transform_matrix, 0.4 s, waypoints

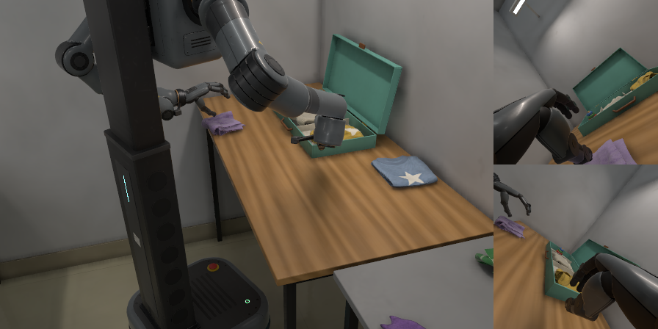R 360 -259 109, 35 36 -87, 60 63 50, 21, tips 17 28 123, 25 66 124, 6 65 125, -14 68 121. L 299 217 105, 72 -14 -68, -67 12 -73, 65, tips 17 -6 124, 27 -88 125, 6 -87 125, -16 -88 121. Base. Camera -523 -1154 725, 49 72 -48, 81 -58 -5
right matrix: -0.722 0.595 0.352 0.360 0.691 0.629 0.356 -0.259 -0.010 0.500 -0.866 0.109; gripper: 0.021; thumb: 0.017 0.028 0.123; index: 0.025 0.066 0.124; middle: 0.006 0.065 0.125; ring: -0.014 0.068 0.121
left matrix: -0.186 -0.672 0.717 0.299 -0.983 0.124 -0.138 0.217 0.004 -0.730 -0.683 0.105; gripper: 0.065; thumb: 0.017 -0.006 0.124; index: 0.027 -0.088 0.125; middle: 0.006 -0.087 0.125; ring: -0.016 -0.088 0.121
base: 0.000 0.000 0.000

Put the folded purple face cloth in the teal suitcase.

right matrix: -0.722 0.595 0.352 0.360 0.691 0.629 0.355 -0.259 -0.010 0.500 -0.866 0.109; gripper: 0.022; index: 0.026 0.066 0.125; middle: 0.006 0.066 0.125; ring: -0.015 0.068 0.121
left matrix: -0.138 -0.569 0.811 0.249 -0.990 0.077 -0.115 0.237 0.003 -0.819 -0.574 0.062; index: 0.028 -0.088 0.125; middle: 0.006 -0.088 0.125; ring: -0.017 -0.088 0.121
